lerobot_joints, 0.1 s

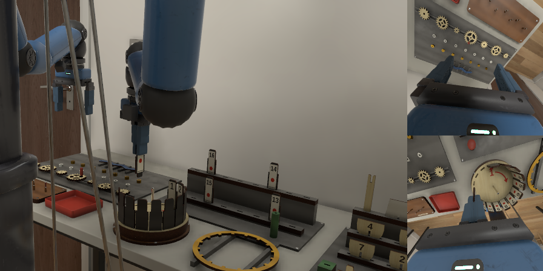R joints -34 3 103 0 -106 -128, 391 -9 178, 0 0 -100, -32 -95 0, 3. L joints 9 23 84 0 -107 -9, 565 296 224, 0 0 -100, 0 100 0, 94. Torso joints 845. Base. Camera -555 -462 455, 93 29 -22, 31 -95 6
{"right_j1.pos": -33.6, "right_j2.pos": 3.3, "right_j3.pos": 102.8, "right_j4.pos": -0.1, "right_j5.pos": -106.1, "right_j6.pos": -127.6, "right_grip.pos": 3, "left_j1.pos": 9.5, "left_j2.pos": 23.3, "left_j3.pos": 83.6, "left_j4.pos": 0.0, "left_j5.pos": -106.9, "left_j6.pos": -9.5, "left_grip.pos": 100, "t1.pos": 845.0, "forward.pos": 0.0, "left.pos": 0.0, "turn_left.pos": 0.0}

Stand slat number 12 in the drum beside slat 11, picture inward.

{"right_j1.pos": -38.7, "right_j2.pos": -0.9, "right_j3.pos": 99.9, "right_j4.pos": -0.1, "right_j5.pos": -99.0, "right_j6.pos": -140.5, "right_grip.pos": 0, "left_j1.pos": 9.5, "left_j2.pos": 23.3, "left_j3.pos": 83.6, "left_j4.pos": 0.0, "left_j5.pos": -106.9, "left_j6.pos": -9.5, "left_grip.pos": 100, "t1.pos": 845.0, "forward.pos": 0.0, "left.pos": -0.1, "turn_left.pos": 0.0}
